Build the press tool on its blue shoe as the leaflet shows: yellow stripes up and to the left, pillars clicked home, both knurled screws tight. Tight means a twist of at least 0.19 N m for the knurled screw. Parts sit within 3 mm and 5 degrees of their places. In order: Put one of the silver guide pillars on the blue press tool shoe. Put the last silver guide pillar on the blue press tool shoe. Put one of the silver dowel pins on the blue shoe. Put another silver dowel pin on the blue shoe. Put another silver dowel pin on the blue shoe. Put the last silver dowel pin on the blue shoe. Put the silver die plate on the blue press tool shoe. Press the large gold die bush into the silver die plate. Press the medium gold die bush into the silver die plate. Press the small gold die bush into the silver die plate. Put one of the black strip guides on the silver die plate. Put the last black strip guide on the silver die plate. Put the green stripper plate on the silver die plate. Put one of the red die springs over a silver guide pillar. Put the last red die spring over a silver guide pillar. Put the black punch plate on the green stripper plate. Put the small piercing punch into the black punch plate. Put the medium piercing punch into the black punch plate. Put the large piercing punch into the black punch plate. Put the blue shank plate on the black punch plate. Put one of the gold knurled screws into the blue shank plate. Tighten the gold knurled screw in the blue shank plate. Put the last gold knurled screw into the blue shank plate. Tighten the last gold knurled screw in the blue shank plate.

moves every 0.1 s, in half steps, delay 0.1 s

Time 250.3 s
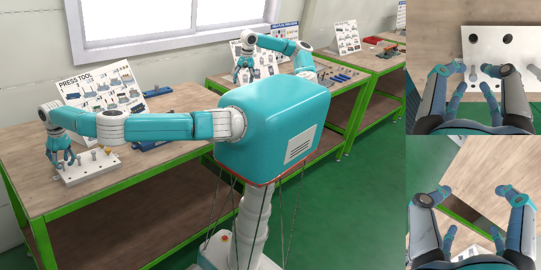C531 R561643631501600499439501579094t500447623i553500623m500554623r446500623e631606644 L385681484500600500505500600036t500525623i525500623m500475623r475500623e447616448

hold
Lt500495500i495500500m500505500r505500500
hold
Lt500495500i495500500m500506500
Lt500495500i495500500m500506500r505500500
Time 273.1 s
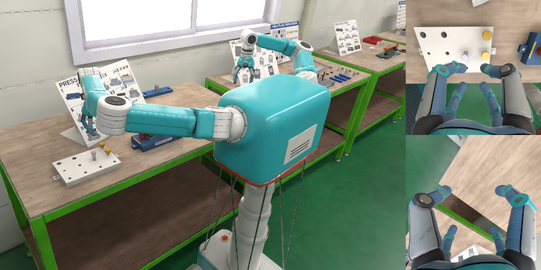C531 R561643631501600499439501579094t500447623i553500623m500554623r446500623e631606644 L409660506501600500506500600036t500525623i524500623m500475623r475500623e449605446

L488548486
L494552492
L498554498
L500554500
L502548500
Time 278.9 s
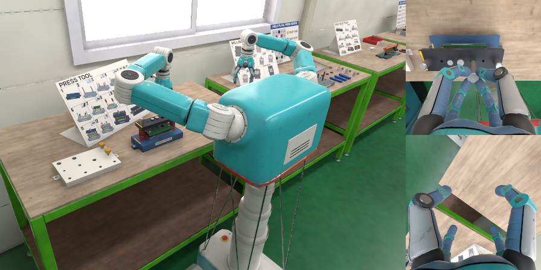C531 R561643631501600499439501579094t500447623i553500623m500554623r446500623e631606644 L467651562500600499506501600014t500514622i515500622m500487622r487500622e449602493

L502506496504498504500i478502487m502520489r519502489
L502508496i478502487m502519489r519502489
L502508496502500502500i478502487m502520489r519502489
L502508498i478502487m502520488r519502489
L502506498i478502487m502520488r519502489
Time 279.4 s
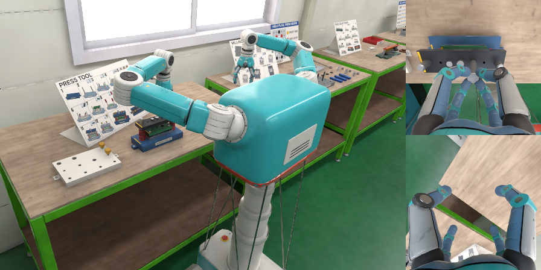C531 R561643631501600499439501579094t500447623i553500623m500554623r446500623e631606644 L468654562498600502505499600014t500514622i515500622m500487623r487500622e448603492

L502504498i478502487m502520488r519502489
Li478502487m502520488r519502489
Li478502487m502520488r519502489
Li478502487m502520488r519502489
L500498498i478502487m502520488r519502489
L500510500i478502487m502520488r519502489
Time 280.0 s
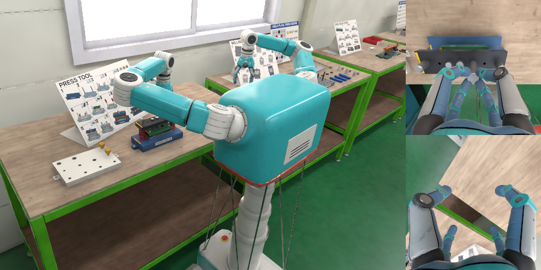C531 R561643631501600499439501579094t500447623i553500623m500554623r446500623e631606644 L468655562498600502505499600014t500514622i515500622m500487623r487500622e448604491

L502524500i478502487m502520488r519502489
L502532498i478502487m502520488r519502489
L502532498i478502487m502520488r519502489
L502530500i478502487m503520488r519502489
L502528498i478502487m503520488r519503489
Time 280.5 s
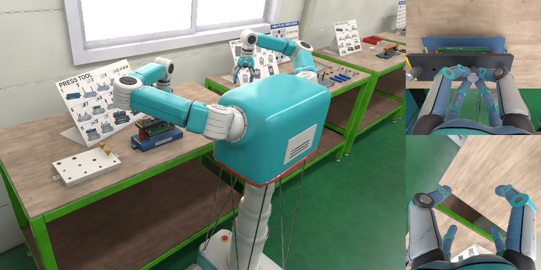C531 R561643631501600499439501579094t500447623i553500623m500554623r446500623e631606644 L468664562498600502505499600014t500514622i515500622m500487623r487500622e448608492

L500514498i478502487m503520488r519503489
Li478502486m503520488r519503489
L502498498i478502486m503520488r519503489
Li478502486m503520488r519503489
Li478503486m503519488r519503489
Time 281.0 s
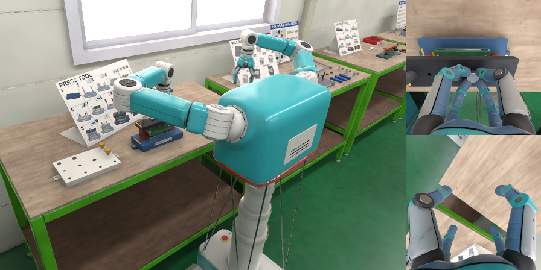C531 R561643631501600499439501579094t500447623i553500623m500554623r446500623e631606644 L468666562498600502505499600014t500514622i515500622m500487622r487500622e448610492

Li478503486m503519488r519503489
Lt500492496i488501494m501510495r510501495
Lt500499500i499500500m500500501r501500500
Lt500501500i501500500m500499500r499500500
Lt500502500i502500500m500497500r497500500
Lt500502499i502500499
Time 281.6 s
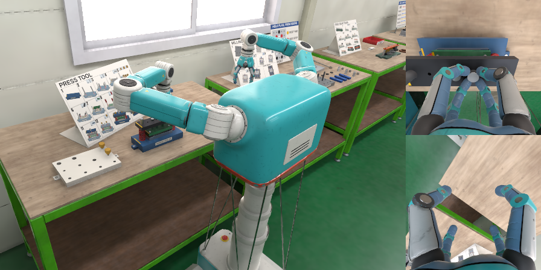C531 R561643631501600499439501579094t500447623i553500623m500554623r446500623e631606644 L468666562498600502505499600017t500516623i517500623m500486623r486500623e448610492

Lr498500500
Lm500498500r498500500
Li499500500m500498500r498500500
L500490500i499500500m500498500r498500500
L500478500
L502468498i500500501m500497501r497500501
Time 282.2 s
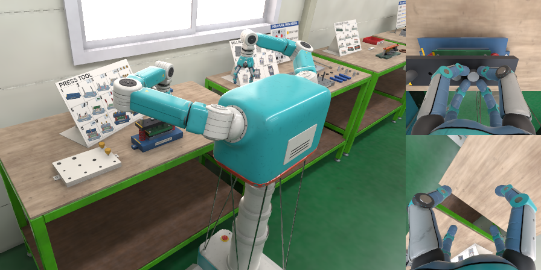C531 R561643631501600499439501579094t500447623i553500623m500554623r446500623e631606644 L467665562498600501505499600021t500518622i518500622m500483622r483500622e448609492

L502462498t500501501i501500501
L502462498i502500501
L502466500t500501501
L500476500t500501500
hold
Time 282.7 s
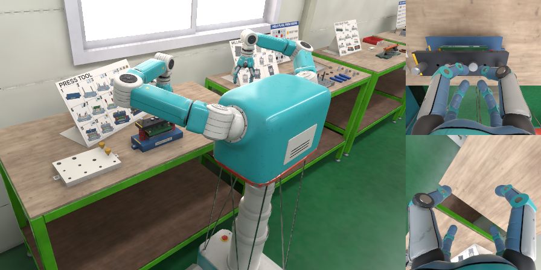C531 R561643631501600499439501579094t500447623i553500623m500554623r446500623e631606644 L468656562498600502505498600025t500519623i519500623m500481623r481500623e448605492

L502496498
hold
hold
B497500503
B488500513
B476499527
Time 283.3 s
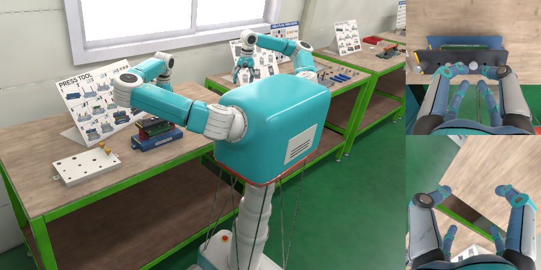C531 R560643630501600499438502578094t500447623i553500623m500554623r446500623e631606644 L468656559498600501504499600026t500520623i519500623m500481623r481500623e450605488

R506494492 L506494490 B464500539
R504494494 B454500549
R502496498500498500500 B446501562
R498498498 L498498498 B440501571
R500498498 B437501581
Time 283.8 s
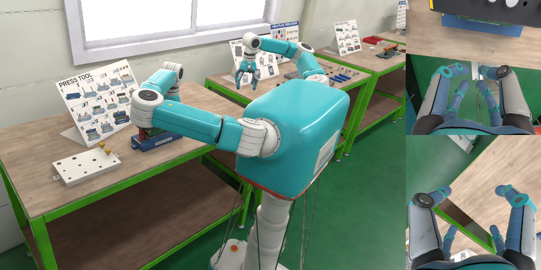C531 R563643610501600499425502567094t500447623i553500623m500554623r446500623e630606635 L483656525498600501488499599026t500520623i519500623m500481623r481500623e476605452

B439502585
L500498500 B442503587
R498500501 B448503585
B457504576
B469506564
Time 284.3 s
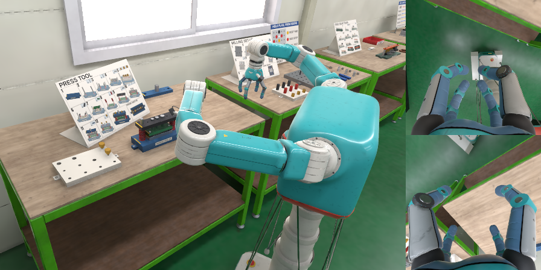C531 R568642586501600500414501551094t500447623i553500623m500554623r446500623e628606624 L506656487497600501469498595026t500520623i519500623m500481623r481500623e513605415

B481506552
R499500502 L497500503 B494507541
B503507529
L496500503 B508508519
R501498503 B513508516
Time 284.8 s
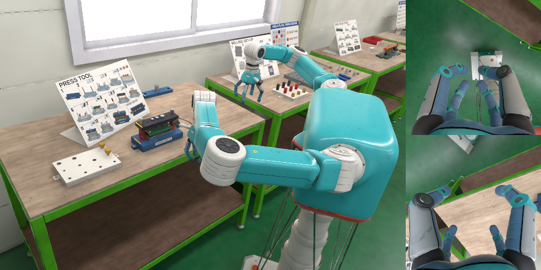C531 R559643577501600499408501540094t500447623i553500623m500554623r446500623e614606622 L509656472498600501457498590026t500520623i519500623m500481623r481500623e526605401

R502496501 L502496501 B518509516
R499498502500502500500 B522510516
L499498502 B526511521
R500498500500500500500 L500498500 B530512524
B534513529
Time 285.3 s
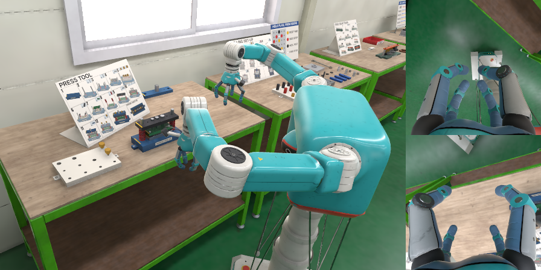C531 R534643570501600500404501527094t500447623i553500623m500554623r446500623e582606622 L501656458497600500445498583026t500520623i519500623m500481623r481500623e527605390

R497498498 B537514536
B540515543
L501498499 B543517547
B546518550
B548520553
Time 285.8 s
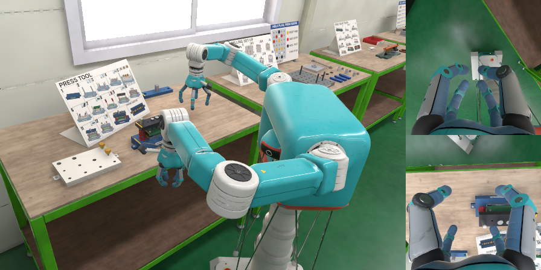C531 R498643553501600500400501506094t500447623i553500623m500554623r446500623e540606615 L489656436497600500428498570026t500520623i519500623m500481623r481500623e529605377

R500498497 B549522556
B550524559
B551526559
B552528560
L501498497 B552530561
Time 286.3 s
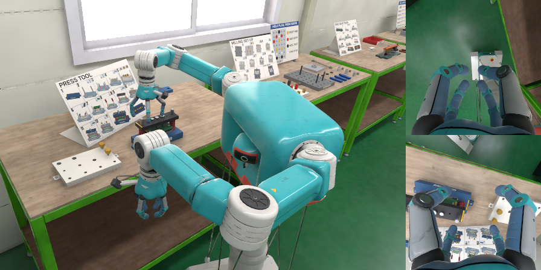C531 R451643512501600500404501473094t500447623i553500623m500554623r446500623e465606582 L480656399498600499410498543026t500520623i519500623m500481623r481500623e537605355

B551532561
B550534560
B549536558
B548539555
B546541552
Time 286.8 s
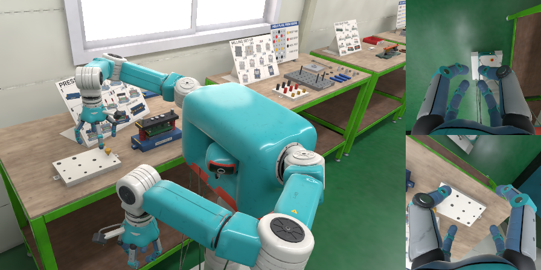C531 R420643463501600501416501446094t500447623i553500623m500554623r446500623e413606533 L482656364498600498401498514026t500520623i519500623m500481623r481500623e550605338

B543543549
L502498500 B540545545
B538547540
B536549535
B533550530
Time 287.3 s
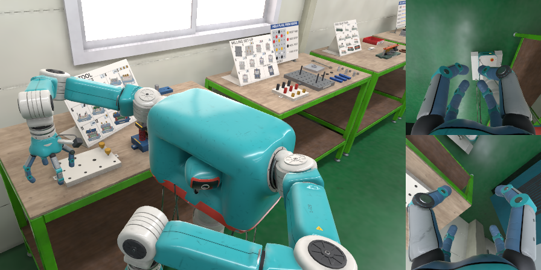C531 R407643421501600501431501428094t500447623i553500623m500554623r446500623e386606493 L490656339499600498400498491026t500520623i519500623m500481623r481500623e561605330

B531552524
B529553518
B527555511
B523555505
R501498502 L499498502 B519556498
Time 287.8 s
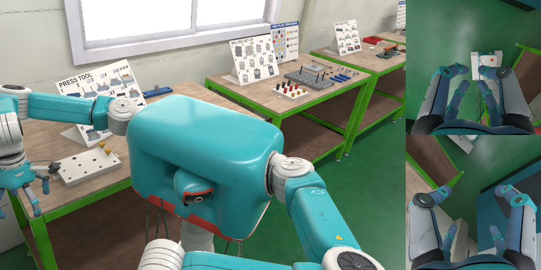C531 R404643392501600501443501418094t500447623i553500623m500554623r446500623e372606457 L499656323499600498403499476026t500520623i519500623m500481623r481500623e571605326

B514557491
B509557484
B503558479
R501496504 B494558479
B482554507
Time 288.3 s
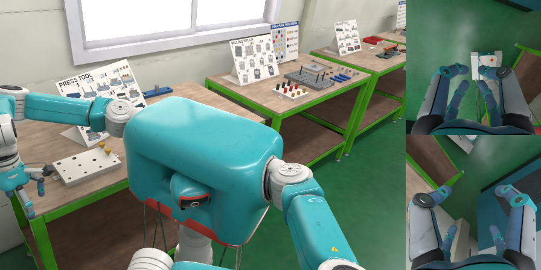C531 R401643397501600501438502422094t500447623i553500623m500554623r446500623e372606462 L491656323499600498402499482026t500520623i519500623m500481623r481500623e565605321

B475552514
B468551509
B461550504
B454549501
B447547499
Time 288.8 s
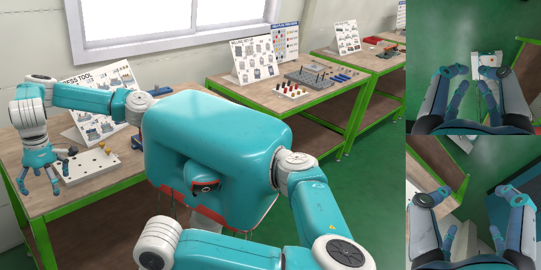C531 R412643421501600501434502425094t500447623i553500623m500554623r446500623e386606487 L497656342499600498401499487026t500520623i519500623m500481623r481500623e570605336

B443545498
L500496502 B438543495
B434542492
R503496505 B433539492
B433537493
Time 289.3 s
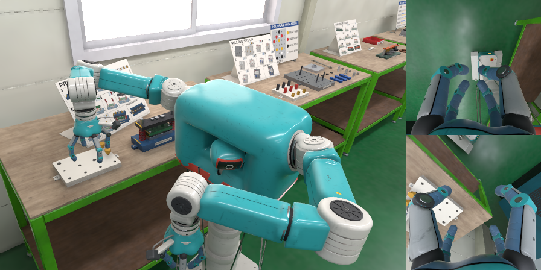C531 R429643457501600501427501432094t500447623i553500623m500554623r446500623e406606521 L507656370499600498400499496026t500520623i519500623m500481623r481500623e578605355

B433535492
B435533492
B438531494
B441529495
B446527497
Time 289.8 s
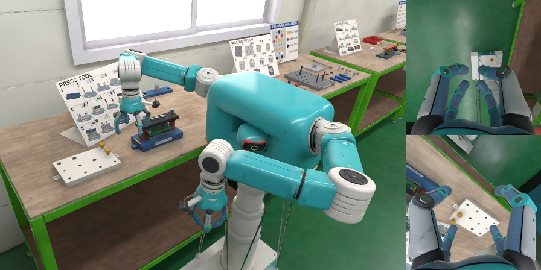C531 R455643500501600501420501440094t500447623i553500623m500554623r446500623e444606570 L523656405498600498400499508026t500520623i519500623m500481623r481500623e592605384

B452525499
B458524501
B466523504
R498498500 B473521508
B480521512
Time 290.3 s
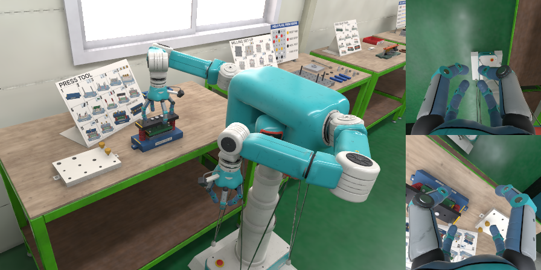C531 R471643521501600501416501446094t500447623i553500623m500554623r446500623e462606590 L532656422498600498401498514026t500520623i519500623m500481623r481500623e599605396

B488520515
hold
hold
L500500498
hold
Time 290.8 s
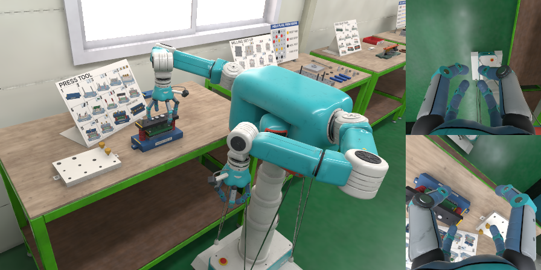C531 R473643521501600501417502444094t500447623i553500623m500554623r446500623e465606592 L537656423498600499401499512026t500520623i519500623m500481623r481500623e606605400

hold
L502496502
hold
hold
hold
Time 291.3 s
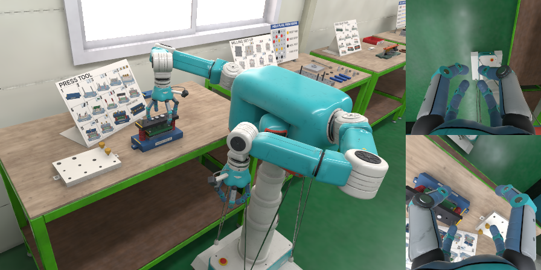C531 R473643521501600501417501444094t500447623i553500623m500554623r446500623e465606591 L537656423498600498401499512026t500520623i519500623m500481623r481500623e606605400

hold
B500500500 E496500
E482500
E459500
E430500
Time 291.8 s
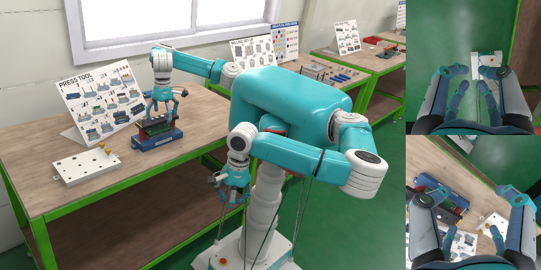C531 R474643521501600501417501444094t500447623i553500623m500554623r446500623e465606591 L537656423498600498401499511026t500520623i519500623m500481623r481500623e606605400

E401500
E376500
E356500
E343500
E335500
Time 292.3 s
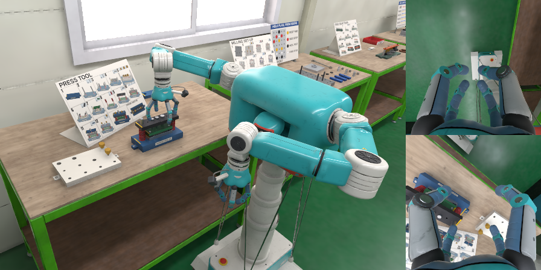C531 R474643521501600501417501444094t500447623i553500623m500554623r446500623e465606591 L537656423498600498401499512026t500520623i519500623m500481623r481500623e606605400

E334500
E341500
E353500
E373500
E398500
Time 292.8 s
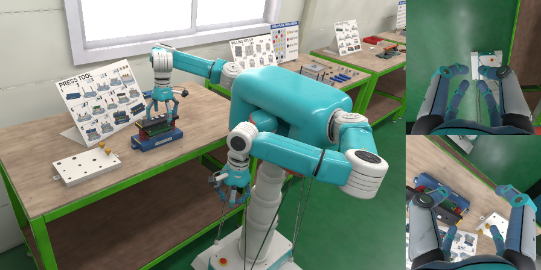C531 R474643521501600501417501444094t500447623i553500623m500554623r446500623e465606591 L537656423498600498401499512026t500520623i519500623m500481623r481500623e606605400

E426500
E457500
hold
hold
hold
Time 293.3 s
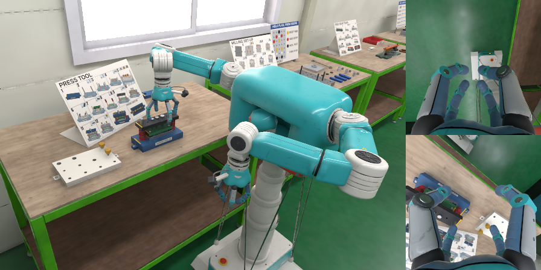C531 R474643521501600501417501444094t500447623i553500623m500554623r446500623e465606591 L537656423498600498401499512026t500520623i519500623m500481623r481500623e606605400

hold
hold
hold
R501474502t500496500i504500500m500504500r496500500 L517492494
R500450506e506470504 L536484488
R492434526500504500500e514456523 L554476480
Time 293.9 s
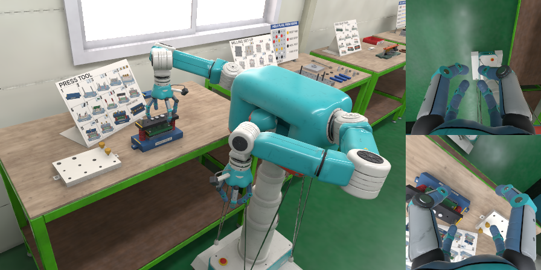C531 R473639521501600501417501444097t500445623i555500623m500555623r445500623e465605591 L540655422498600498401499512026t500520623i519500623m500481623r481500623e607604399

R481432551500506500500e521458544 L568470475
R468446574500508500500e526474565 L575466473501500497500
R461466591500510500500 L579466472
R458476596500512500500 L575468473
R457478599501512502500 L568472475
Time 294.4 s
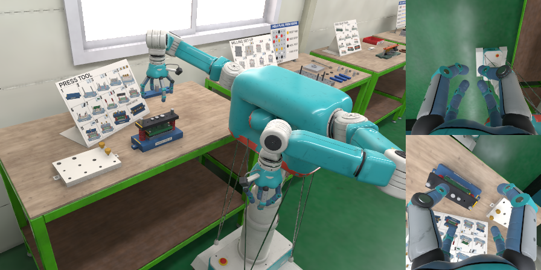C531 R464626541501600500413501451101t500443623i557500623m500557623r443500623e473596610 L560647415499600499401499511026t500520623i519500623m500481623r481500623e630600396

R456478597501512502500 L551478481
R456480597502512499500 L535484486
R456480597502512499500 L518490492
R456480597500510500500
R456478597500510500500 L501498502
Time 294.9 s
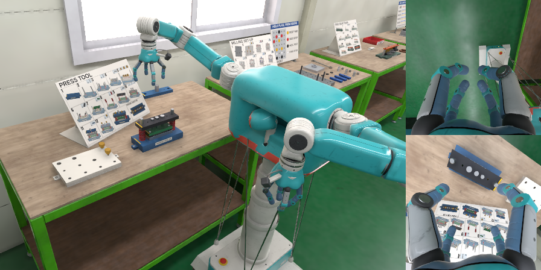C531 R451621567501600500408501460101t500443623i557500623m500557623r443500623e486592626 L569644411499600499401499511026t500520623i519500623m500481623r481500623e639598397

R456478597501512502500
R456480597501512502500
R458480596502512499500
R456478597502512499500
R459480592500512500500
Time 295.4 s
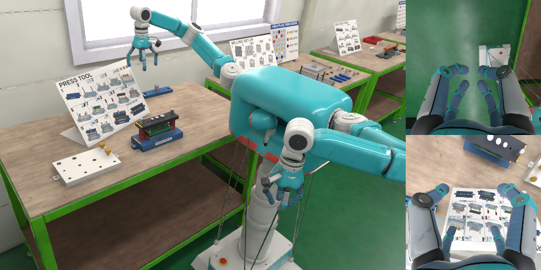C531 R440616591501600500405501470101t500443623i557500623m500557623r443500623e493590632 L569644411499600499401499511026t500520623i519500623m500481623r481500623e639598397

R467484572501508502500
R478486554501506502500
R482488542501506502500
R482488540
R482490535502504499500
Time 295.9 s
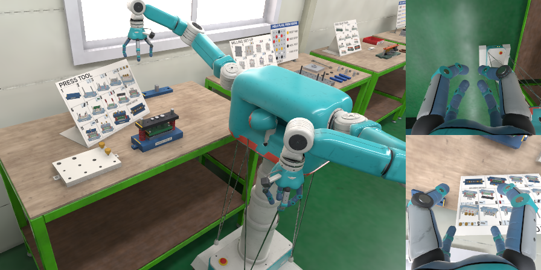C531 R432613608501600499403500477101t500443623i557500623m500557623r443500623e494590632 L569644411499600499401499511026t500520623i519500623m500481623r481500623e639598397

R487492525
R492494515e502492493
R496494514501502502500e503490497
R495492516e500490494
R492492515e499490492
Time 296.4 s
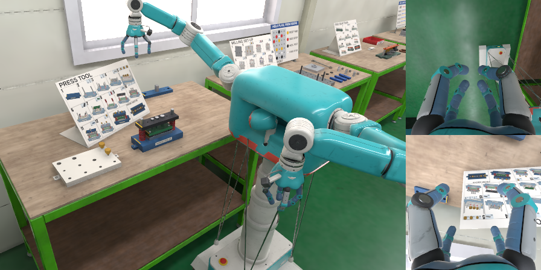C531 R429612615501600499402500479101t500443623i557500623m500557623r443500623e492589631 L569644411499600499401499511026t500520623i519500623m500481623r481500623e639598397

R491494511e499488490
R492494509502502499500e498488488
R496494512
R494496515
R492496513
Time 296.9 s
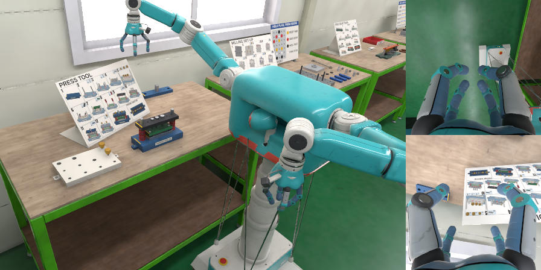C531 R427611618501600500402501481101t500443623i557500623m500557623r443500623e492587628 L569644411499600499401499511026t500520623i519500623m500481623r481500623e639598397

R494496513500502500500
R494494515
R491494518500502500500
R490498527500504500500
R487500536500504500500
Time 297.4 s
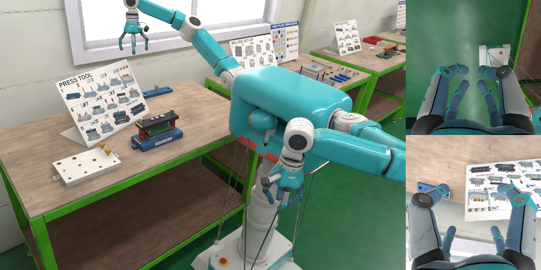C531 R425610623501600500401501483101t500443623i557500623m500557623r443500623e492582624 L569644411499600499401499511026t500520623i519500623m500481623r481500623e639598397

R485500543497504499500
R485500543499504498500
R490514552500506500500
R501540567501508502500
R511550572501508502500
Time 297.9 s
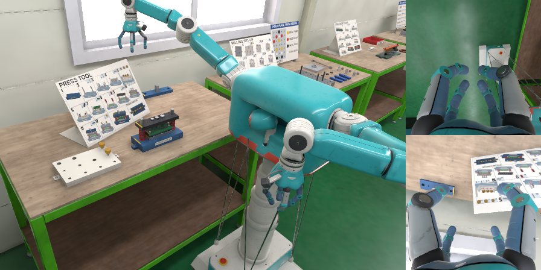C531 R422613635501600499401501488101t500443623i557500623m500557623r443500623e487582617 L569644411499600499401499511026t500520623i519500623m500481623r481500623e639598397

R514540554500506500500e516544556
R511532534500504500500e504562551
R510530524503504501500e499574547
R508532523e498566532
R515542539502506499500e510558530
